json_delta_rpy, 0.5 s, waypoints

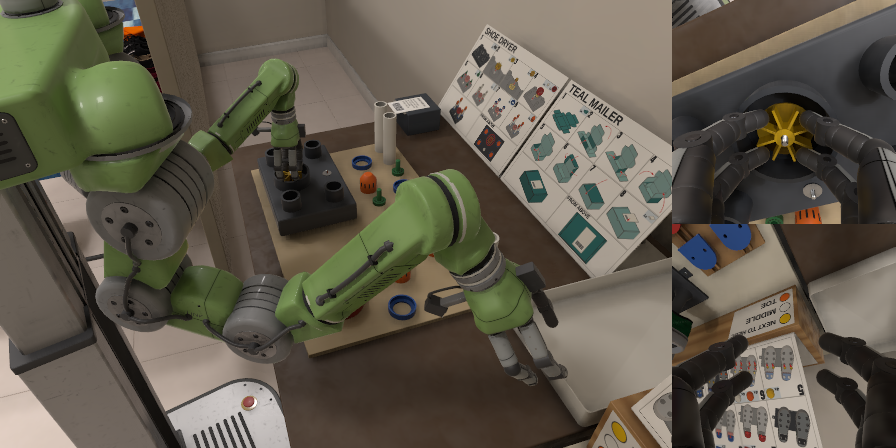R 447 -491 288, 44 -36 -82, 62 78 -1, 60, tips 18 -38 147, 18 38 147, -18 38 147, -18 -38 147. L 437 311 97, -2 -3 -100, 56 83 -4, 25, tips 18 20 146, 18 -21 146, -18 -21 146, -18 20 146. Base. Camera 64 -731 839, 33 69 -65, 88 -47 -6

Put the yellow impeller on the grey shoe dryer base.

{"right": {"position": {"x": -0.1, "y": 0.0, "z": 0.0}, "thumb": {"thumb_x": 0.0, "thumb_y": -0.4, "thumb_z": 0.2}, "index": {"index_x": 0.0, "index_y": 0.3, "index_z": 0.0}, "middle": {"middle_x": 0.0, "middle_y": 0.3, "middle_z": 0.0}, "ring": {"ring_x": 0.0, "ring_y": -0.3, "ring_z": 0.0}}, "left": {"position": {"x": -0.1, "y": 0.0, "z": -0.3}, "rotation": {"roll": -0.1, "pitch": 0.0, "yaw": -0.1}, "grip": 0.32, "thumb": {"thumb_x": 0.1, "thumb_y": 8.3, "thumb_z": 0.8}, "index": {"index_x": 0.0, "index_y": -8.0, "index_z": 1.3}, "middle": {"middle_x": 0.0, "middle_y": -8.9, "middle_z": 0.7}, "ring": {"ring_x": 0.0, "ring_y": 8.7, "ring_z": 0.8}}, "base": {"forward": -0.4, "left": 0.1, "turn_left": 0.0}}
